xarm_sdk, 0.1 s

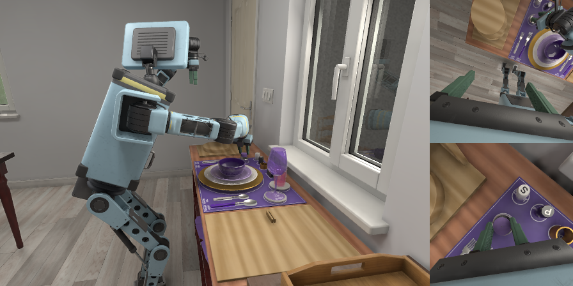R 617 87 66, 28 30 -91, 74 -67 0, 37. L 355 246 470, 0 0 -100, 0 -100 0, 110. Base. Camera 79 -1151 524, 27 92 -29, 96 -28 -1
right.set_servo_cartesian([617.5, 87.2, 66.0, 179.9, -24.2, 48.0])
right.set_gripper_position(282)
left.set_servo_cartesian([354.6, 245.7, 470.0, 179.8, 0.1, 0.0])
left.set_gripper_position(850)
base.move(0.0, 0.0, 0.0)

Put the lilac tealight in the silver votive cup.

right.set_servo_cartesian([617.5, 87.2, 57.0, 179.9, -24.2, 48.0])
right.set_gripper_position(246)
